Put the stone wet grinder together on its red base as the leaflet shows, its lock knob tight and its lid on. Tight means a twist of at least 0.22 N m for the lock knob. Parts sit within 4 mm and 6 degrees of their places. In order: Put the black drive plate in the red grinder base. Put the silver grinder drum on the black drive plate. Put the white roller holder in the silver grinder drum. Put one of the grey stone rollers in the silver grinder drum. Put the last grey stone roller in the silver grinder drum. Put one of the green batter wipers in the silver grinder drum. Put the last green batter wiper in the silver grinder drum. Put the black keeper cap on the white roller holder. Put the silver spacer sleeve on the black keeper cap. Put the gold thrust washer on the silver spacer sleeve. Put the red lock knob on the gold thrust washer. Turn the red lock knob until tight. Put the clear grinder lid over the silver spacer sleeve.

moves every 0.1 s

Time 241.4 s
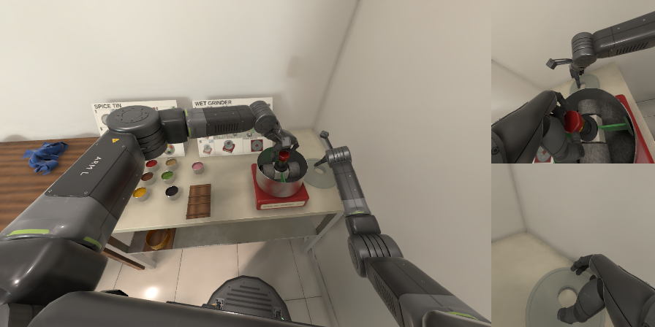C547 R591643389481589542592501540076t515501625i524592626m506592626r490540566l478539560e576613279 L532611365500600500408500460022t516479607i517427607m506457564r490459557l479460552e438555326 E507547

L499499498500541499500m500499498r500499499l500499499
L500499498500544500500
L500499499500546500500
L500499498501543500500m500499500r499499499
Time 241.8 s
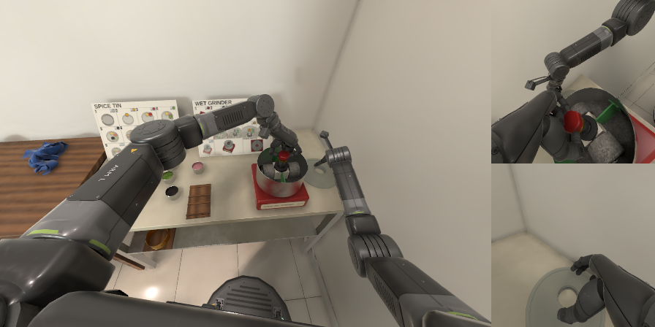C547 R591643388481589542592501540076t515501625i524592626m506592626r490540566l478539560e576613279 L533611365499600500400499510022t516479607i516427607m506456563r490458557l478459551e449562325 E507547

L499499498501535499500
L499499498500521499500
L499499498500509500500
hold
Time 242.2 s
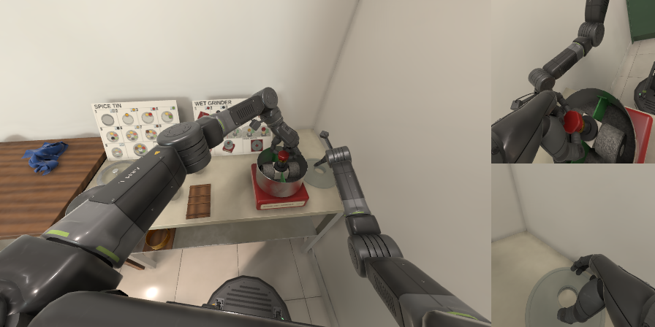C547 R591643388481589542592501540076t515501625i524592626m506592626r490540566l478539560e575613279 L533611365501600499412501548023t516479606i517427607m506455563r490458556l478458551e462561322 E507547

hold
hold
L498499498501499500500t501495499i501505499
L498499498501497500500t501500500i500501500
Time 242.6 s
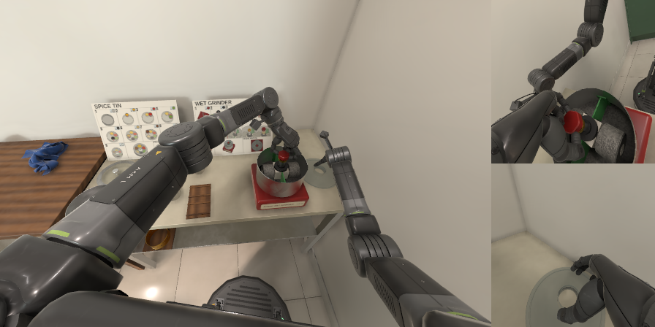C547 R591643388481589542592501540076t515501625i524592626m506592626r490540566l478539560e575613279 L533611365500600500413501549023t516479606i517427607m506455563r490458556l478458551e462561322 E507547

L498499498501491500500t500501500i500499500e484499505
L498499499500484500500t500502500i500498500
L498499499500471500500t498502500i500498500
L498499499500461500500t499503500i499497500
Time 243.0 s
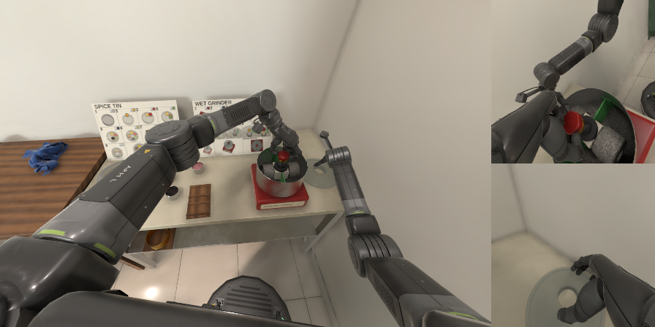C547 R591643389481589542592501540076t515501625i524592626m506592626r490540566l478539560e575613279 L533611365500600500404500529026t515481607i516425608m506455563r490458556l478458551e453562324 E507547

L497499499500456500500t499503500
L498498499501458499500t501502500e469483503
L499498498501459499500i500499500m500501504r500500503l500501502
L499498498500460499500t501500500m500501506r500501504l501502505
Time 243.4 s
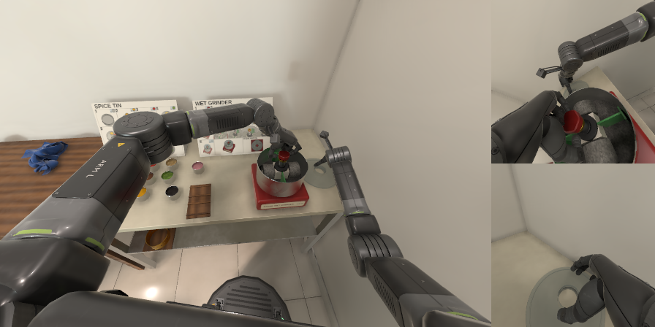C547 R591643389481589542592501540076t515501625i524592626m506592626r490540566l478539560e576613279 L532611365500600501404500473030t515484607i516423608m506455564r490458556l478459552e439556326 E507547

L499499498499460499500m500500506r501503504l500501504e496489500
L499499498499460500500m500500506r500501505e503506500
L499499498500455500500m500500505l500500502e512517500
L499498499500448500500m500501504r500500504
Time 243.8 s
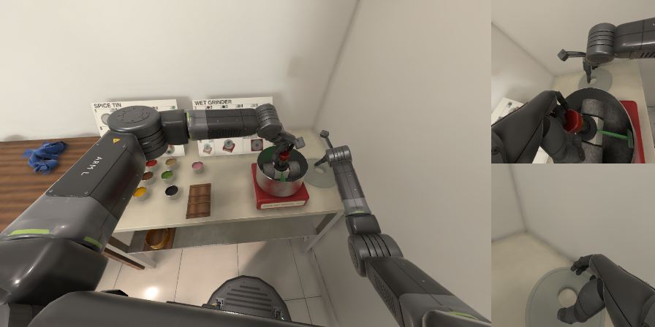C547 R591643389481589542592501540076t515501625i524592626m506592626r490540566l478539560e576613280 L532611365500600499433499426030t515484607i516422608m506456572r490459562l478460556e439555326 E507547

L500498499501443500500r500500502
L500499499500441500500r500500502l500500502
L500499498500439500500m500500501r500500502e553502493
L499499498500440501500
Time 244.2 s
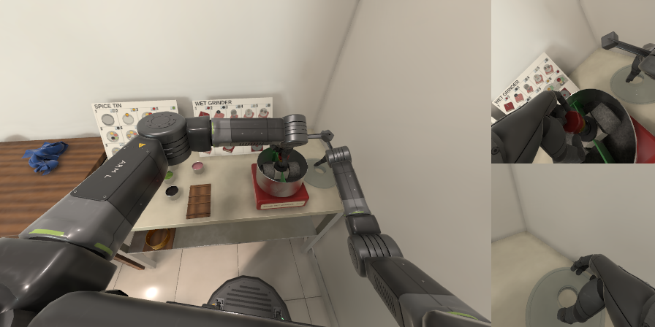C547 R591643389481589542592501540076t515501625i524592626m506592626r490540566l478539560e576613280 L532611365501600500506500400029t515484607i516422608m506457574r490460565l478460558e455557325 E507547

L499499498500449501500l501500501
L499499497499460501500
L498500497499476501500l501501501
L498499498
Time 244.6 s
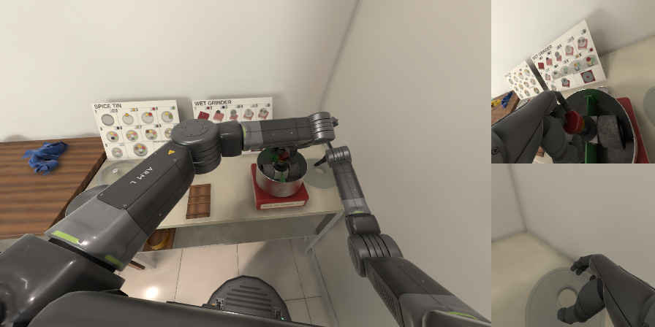C547 R591643389481589542592501540076t515501625i524592626m506592626r490540566l478539560e575613280 L532611364501600500558500419029t515484607i516422608m506456574r490460566l479460559e470559320 E507547

hold
hold
hold
hold
hold
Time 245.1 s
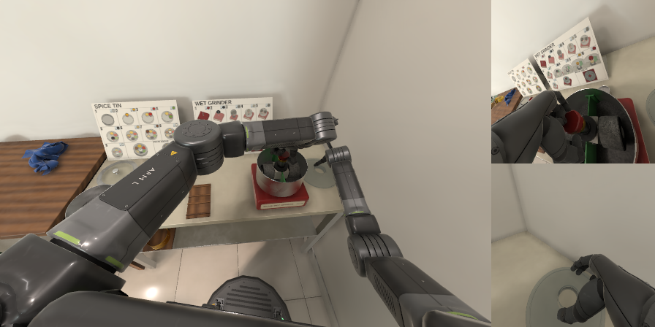C547 R591643389481589542592501540076t515501625i524592626m506592626r490540566l478539560e575613280 L532611364500600500559500419029t515484607i516422608m506456574r490460566l479461560e471559320 E507547

L499500499
hold
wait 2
L499499500500501500500t501495500i501505500
L499499500501503500500
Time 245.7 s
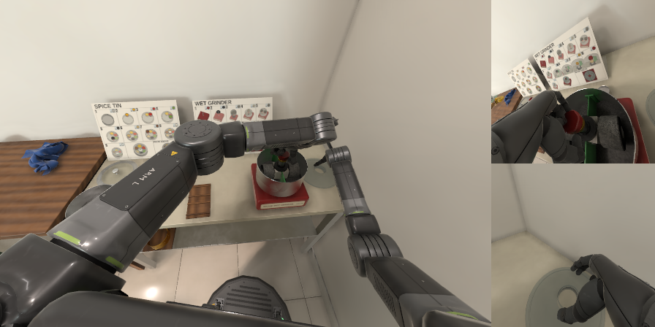C547 R591643389481589542592501540076t515501625i524592626m506592626r490540566l478539560e575613280 L532611365500600500559500419028t516483607i516423608m506457574r490460566l479461560e471559320 E507547

L498499499501508500500i501505500e491497503
L498499499500515500500i500500499
L498499499500528500500t500498499i500504499m500500499r500500499l500500499
L498499500500540500500t500495498i501507497m500500497r500500497l500500497e462495512
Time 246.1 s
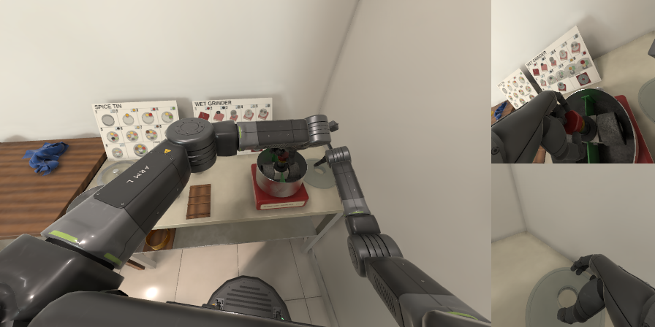C547 R591644389481589542592501540076t515501625i524592626m506592626r490540566l478539560e575613280 L532612365500600500541500409024t517480607i517426608m506456574r490460566l479461560e465558322 E507547

L498499500500551499500t500492498i502510497l501500497
L499499499499556499500m500500497r500500497
L499498499500559499500t500491498i501509498m500500497r500500497l501499497e451501505
L499498499500558500500m500500497
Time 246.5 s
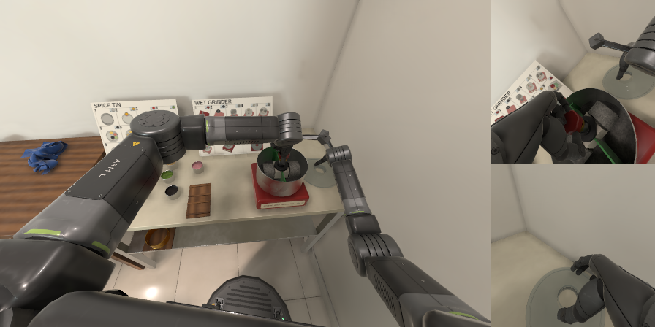C547 R591642389481589542592501540076t515501625i524592626m506592626r490540566l478539560e576613280 L532611365500600500470500405022t517479607i517428607m506456570r490460563l479461556e447556326 E507547

L499498499500553499500m500500497r500500497e471494501
L499498499500546499500m500500497r500500497l500500498e481487500
L499498499500542499500e491490500
L499498500500540499500m500500497r500499497l500500498
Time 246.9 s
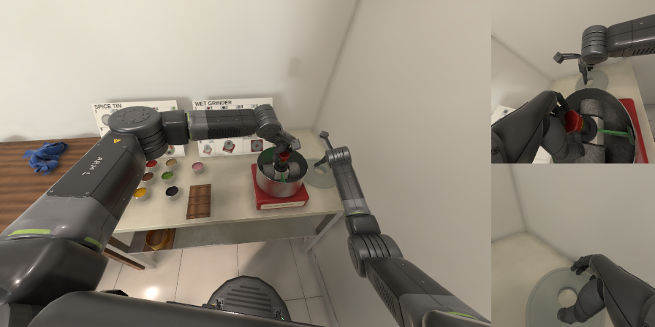C547 R591644389481589542592501540076t515501625i524592626m506592626r490540566l478539560e575613279 L532612365499600500417499444022t517479607i517427608m506456567r490460559l479460553e438554326 E507547

L499498500500540499500
L499498499500540499500
L499498499500543500500t499492497m500499498r499499499l500499499
L499498500500546500500
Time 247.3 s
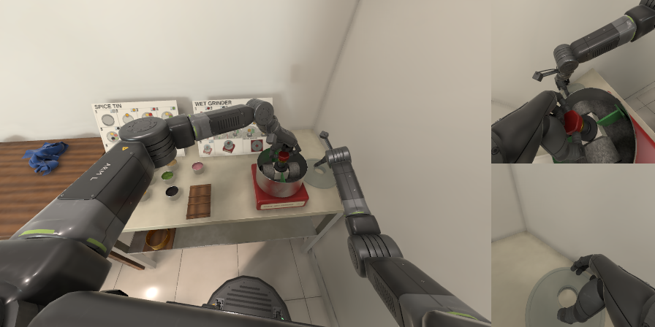C547 R591644389481589542592501540076t515501625i524592626m506592626r490540566l478539560e575613279 L533612365500600501400500496022t517479607i517427608m506456564r490459557l479460552e443561325 E507547

L499498499499544500500
L499498499500539500500r500499499l500499499
L499498499500527500500
L499498499500513500500
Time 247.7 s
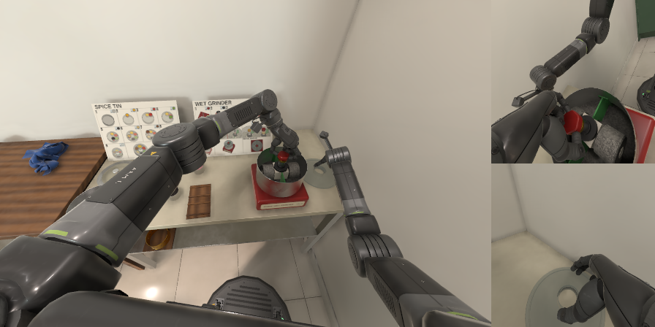C547 R591644389481589542592501540076t515501625i524592626m506592626r490540566l478539560e575613280 L533612365500600500411500546023t517479607i517428608m506455563r490458556l478458551e460562323 E507547

L499498499500504500500
hold
hold
L499498499500499501500t499494498i501507498r500499500
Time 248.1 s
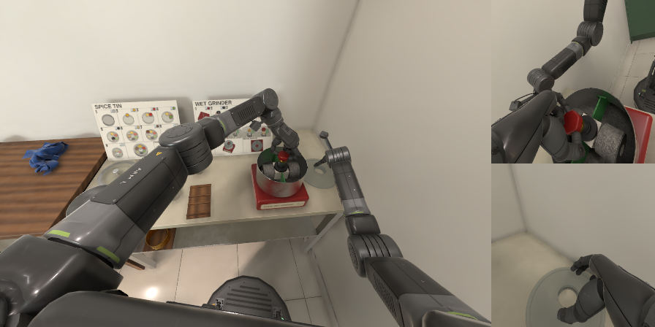C547 R591644389481589542592501540076t515501625i524592626m506592626r490540566l478539560e575613280 L533612365501600500413501549023t517479607i517428608m506455563r490458556l478458551e463562322 E507547

L499498499500497500500t500498500i501502500r500499500
L498498499500491500500t500501500i500499500r500501500
L498498500500484500500t500501500r500501500e474501506
L498499499500472501500t499502500i499498500
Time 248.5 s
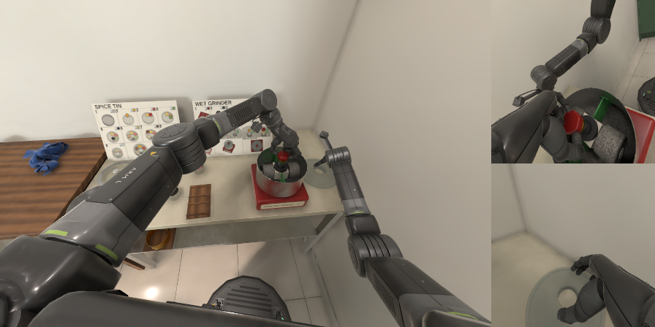C547 R591644389481589542592501540076t515501625i524592626m506592626r490540566l478539560e575613280 L533612365500600500409500542024t517480607i517426608m506455563r490458556l478458551e457562324 E507547

L498499498500461500500t498503500i499498500
L498498497500456499500t498504500i499497500
L498498498500457499500t500503500e467484502
L499499498500459499500t501501500m500501504r500500503l500501503
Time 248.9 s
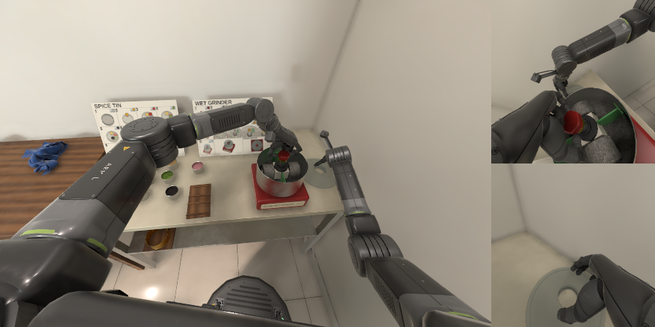C547 R591643389481589542592501540076t515501625i524592626m506592626r490540566l478539560e576613279 L533611365500600500400500492029t515484607i516424608m506455563r490458556l478458551e441559326 E507547

L499499498500460499500m500502507r500501503
L499499498500460499500m500502508r500501507l501502506e495489500
L499499499500459500500t500499500m500500506l500501503e504507500
L499499499499453500500m500499504e514518500
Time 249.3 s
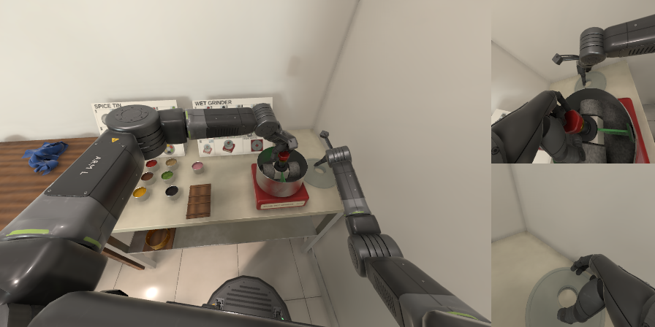C547 R591643389481589542592501540076t515501625i524592626m506592626r490540566l478539560e576613280 L532611365500600500423500436029t516484607i516423608m506457571r490460562l478460556e438554326 E507547

L499499499500447500500m500499503r500500502l500500502
L499498499500442500500r500500502
L500498498500441500500r500500502
L500499498500440500500l500500502
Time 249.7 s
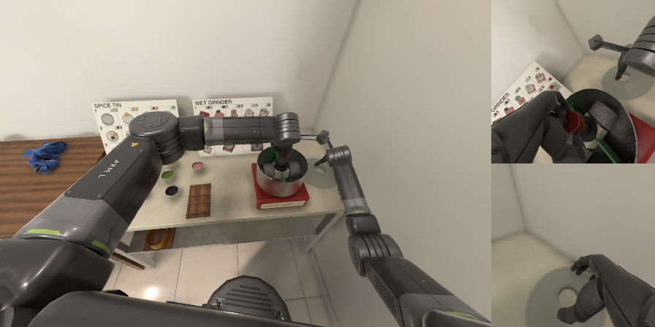C547 R591643389481589542592501540076t515501625i524592626m506592626r490540566l478539560e576613280 L532611365501600500477500403029t516483607i516423608m506456574r490460565l478460558e450557325 E507547

L499500498500441501500e557504488
L499499498500450501500l501500501
L499499497500461501500e543495487
L498500497499477501500
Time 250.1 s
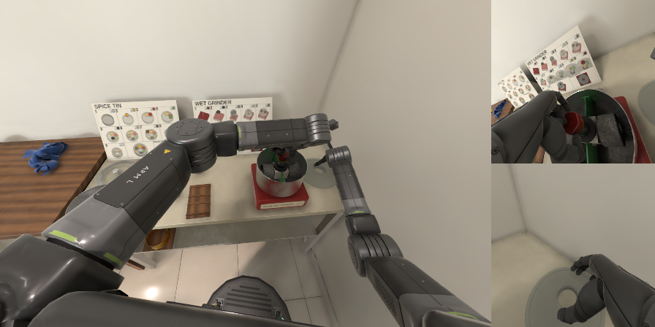C547 R591643389481589542592501540076t515501625i524592626m506592626r490540566l478539560e575613280 L532611365501600501553500415029t516483607i516423608m506456574r490459566l479460559e468558321 E507547

hold
hold
hold
hold
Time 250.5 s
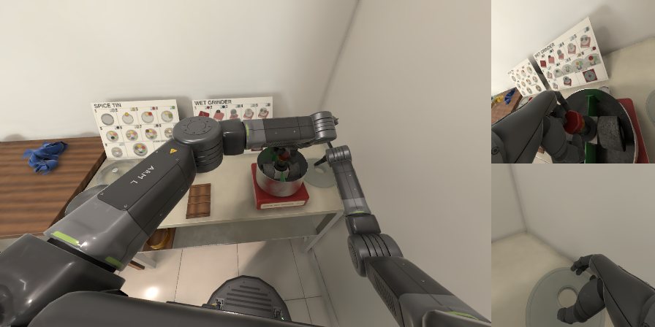C547 R591642389481589542592501540076t515501625i524592626m506592626r490540566l478539560e575613280 L532611365500600500559500420029t516483607i516423608m506456574r490459566l479460559e471557320 E507547

L499499499500501500500t501494499i501505500
L499499499500503500500
L499499499500508500500i501505500
L498499499500516500500t500501500i500502499
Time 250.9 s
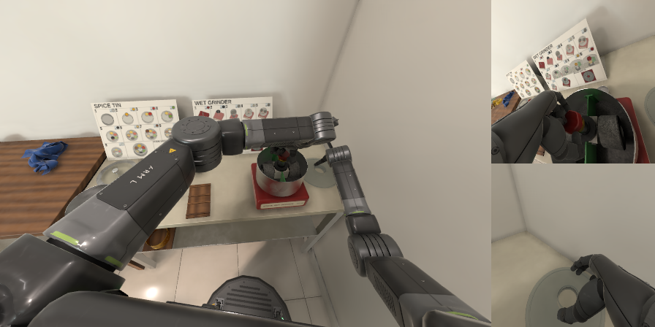C547 R591642389481589542592501540076t515501625i524592626m506592626r490540566l478539560e575613280 L532611365500600500556500417023t517480606i517426608m506456574r490459566l479460559e470557320 E507547

L498499500500528500500t500497499i501505498m500500498r500500499l500500499
L498499500500540500500t499493498i501509496m500500497r500500497l500500497
L499499500500550499500t500491498m500500497e453496511
L499498499500556499500t500491498i501509497m500500497r500500497
